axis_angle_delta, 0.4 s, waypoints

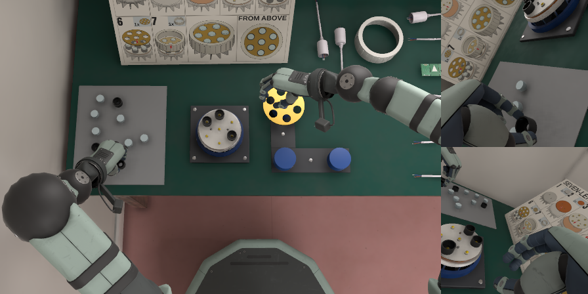R 534 21 131, -16 33 -93, 56 81 19, 17, tips 12 25 104, 20 55 105, 5 55 105, -9 34 55. L 413 365 46, -1 0 -100, -91 40 1, 10, tips 12 -22 105, 13 -53 106, 6 -37 58, -8 -35 51. Base. Camera 202 140 1106, 23 -1 -97, -1 -100 1

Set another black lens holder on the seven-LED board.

right position: 0.1 -0.1 0.0; gripper: 1.8; thumb: 0.0 0.0 0.0; index: 0.0 0.0 0.0; middle: 0.0 0.0 0.0; ring: 0.0 0.0 0.0
left position: 4.7 -15.6 3.9; rotation: 0.00 -0.01 -1.00 27.5; gripper: 0.0; thumb: 0.0 -0.5 -0.1; index: 0.1 0.5 -0.1; middle: 0.0 0.0 0.0; ring: 0.0 0.0 0.1
base: 0.0 0.0 0.0
